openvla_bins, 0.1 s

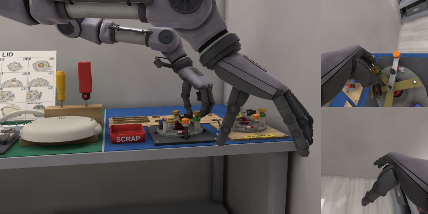R 153 53 508, 1 99 17, 95 4 -30, 96, tips 15 -12 123, 26 105 124, 5 106 125, -16 106 122, -40 102 103. L 108 15 1005, 0 98 18, -78 -11 61, 28, tips 15 -26 124, 22 -69 125, 5 -68 125, -11 -40 66, -27 -38 59. Base. Camera 253, -1 -99 -17

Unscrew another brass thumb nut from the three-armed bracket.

128 128 128 128 128 128 255 128 128 128 128 128 128 128 128 128 128 128 128 128 128 128 128 127 128 129 167 135 72 128 128 128 128 128 128 128 128 128 128 128 128 128 128 128 128 128 128
